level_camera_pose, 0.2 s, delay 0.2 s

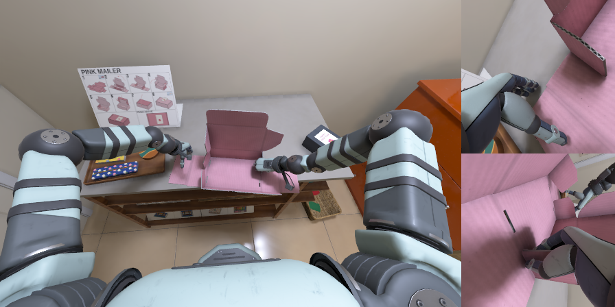R 136 680 378, -1 90 43, -99 -5 10, 0, tips 12 31 104, 17 40 104, 3 42 103, -10 43 101. L -204 668 427, -3 99 -16, -21 -17 -96, 81, tips 13 11 103, 18 -89 104, 3 -90 105, -11 -90 102. Base. Head -4 56. Camera 1495, 0 83 56, 100 0 0
R534670345499590543401495510000t500500500i500500500m500500500r500500500 L449667357497599484479483404081t500500500i500500500m500500500r500500500 B500500500 E500500

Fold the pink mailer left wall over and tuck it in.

R535674344500591541401496510000t504527487i499488494m501496498r501497499 L449668357497599484479483404081t500500501i501500500m500499500
